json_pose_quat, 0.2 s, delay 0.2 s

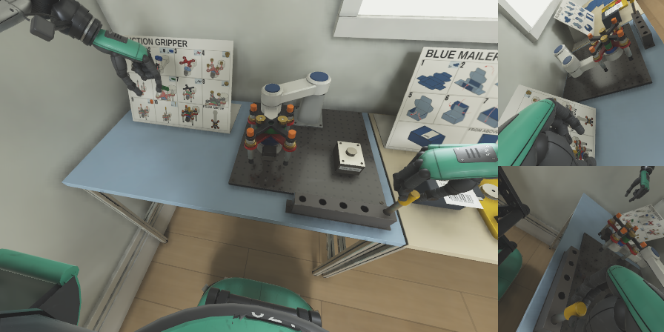R 378 -268 135, 0 1 -100, 17 99 1, 13, tips 15 32 124, 24 61 126, 6 60 125, -10 40 64, -21 39 58. L 542 378 216, 0 0 -100, -45 89 0, 21, tips 15 -22 124, 15 -72 126, 6 -43 74, -10 -40 66, -22 -39 60. Base. Head 11 45. Camera 140 16 480, 59 14 -80, 19 -98 -3
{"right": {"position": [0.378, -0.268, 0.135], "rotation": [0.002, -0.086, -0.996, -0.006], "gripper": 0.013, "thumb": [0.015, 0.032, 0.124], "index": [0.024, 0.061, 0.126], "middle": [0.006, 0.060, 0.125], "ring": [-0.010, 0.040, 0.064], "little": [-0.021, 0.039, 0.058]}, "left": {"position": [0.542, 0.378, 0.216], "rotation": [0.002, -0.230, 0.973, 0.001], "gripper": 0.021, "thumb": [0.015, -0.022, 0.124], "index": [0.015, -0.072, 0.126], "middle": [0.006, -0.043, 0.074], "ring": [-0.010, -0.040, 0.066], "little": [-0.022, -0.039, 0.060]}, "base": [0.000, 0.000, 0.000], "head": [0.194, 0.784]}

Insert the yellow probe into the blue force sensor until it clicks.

{"right": {"position": [0.382, -0.260, 0.201], "rotation": [0.003, -0.084, -0.996, -0.005], "gripper": 0.000, "thumb": [0.016, 0.045, 0.120], "index": [0.023, 0.053, 0.123], "middle": [0.006, 0.054, 0.123], "ring": [-0.010, 0.040, 0.060], "little": [-0.020, 0.040, 0.055]}, "left": {"middle": [0.006, -0.044, 0.074], "little": [-0.021, -0.039, 0.060]}}
